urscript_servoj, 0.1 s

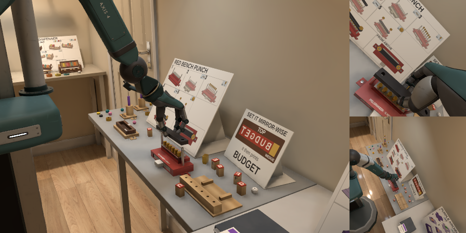R joints -88 35 119 -12 -1, 59 525 110, 1 0 -100, 1 100 0, 19, tips 15 29 124, 21 62 126, 4 63 125. Torso joints 666. Base. Camera 887 101 474, -84 44 -32, 48 88 -3
servoj([-1.5434, 0.6175, 2.0854, -0.2049, -0.0205])
rq_move(205)
set_thumb([0.015, 0.029, 0.124])
set_index([0.021, 0.062, 0.126])
set_middle([0.004, 0.063, 0.125])
set_torso([0.666])
set_base([0.000, 0.000, 0.0000])

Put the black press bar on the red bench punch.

servoj([-1.5406, 0.6174, 2.0853, -0.2047, -0.0213])
rq_move(244)
set_thumb([0.017, 0.047, 0.118])
set_index([0.020, 0.048, 0.121])
set_middle([0.004, 0.058, 0.123])
set_base([-0.008, 0.000, 0.0001])
